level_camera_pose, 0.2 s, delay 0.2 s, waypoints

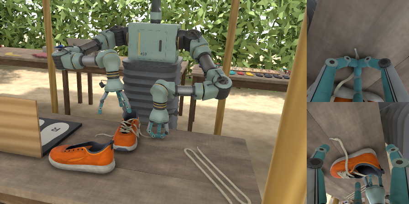R -158 424 1138, 13 99 -10, 92 -8 39, 142, tips 0 -82 146, 71 41 147, -71 41 147. L 47 541 1083, 0 100 0, 80 0 -60, 0, tips 0 7 133, 7 -4 134, -6 -4 133. Base. Camera 535, 1 32 95, 100 -5 0
R460606535513599490592492539142t500500500i500500500m500500500 L512635521500600500580500440000t500500500i500500500m500500500 B500500500

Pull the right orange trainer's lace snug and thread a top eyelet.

R461606534512599490592492538142i501499500 L512628521t500495497i492505494m507504496
